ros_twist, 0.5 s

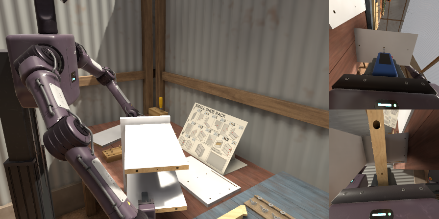R 402 -366 171, -1 100 0, 1 0 -100, 16. L 434 125 174, 2 -100 0, 0 0 100, 42. Base. Camera 371 -1055 711, 13 94 -31, 99 -14 1

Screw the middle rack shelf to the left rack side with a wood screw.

right_twist: {linear: {x: 0.000, y: 0.000, z: 0.000}, angular: {x: 0.00, y: 0.00, z: 0.00}}
right_gripper: {position: 0.000}
left_twist: {linear: {x: 0.000, y: -0.024, z: -0.001}, angular: {x: 0.00, y: 0.00, z: 0.00}}
left_gripper: {position: 0.032}
cmd_vel: {linear: {x: 0.000, y: 0.000}, angular: {z: 0.000}}
